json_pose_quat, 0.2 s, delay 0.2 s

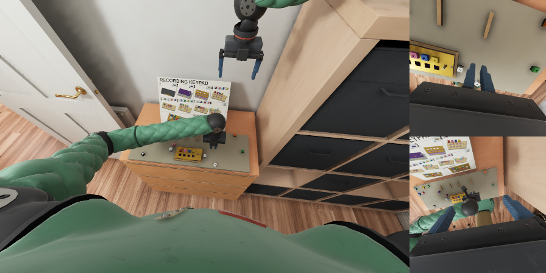R 638 -62 460, 0 0 -100, 0 -100 0, 110. L 541 0 77, -1 0 -100, 1 -100 0, 13. Camera 134 7 803, 54 5 -84, 10 -100 0
{"right": {"position": [0.638, -0.062, 0.460], "rotation": [0.000, 1.000, 0.000, -0.002], "gripper": 0.110}, "left": {"position": [0.541, 0.000, 0.077], "rotation": [0.000, -1.000, -0.004, 0.003], "gripper": 0.013}}

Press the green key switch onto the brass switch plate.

{"right": {"position": [0.637, -0.063, 0.460], "rotation": [0.000, 1.000, 0.000, -0.001]}, "left": {"position": [0.557, -0.112, 0.075], "rotation": [-0.002, -1.000, -0.020, 0.002]}}
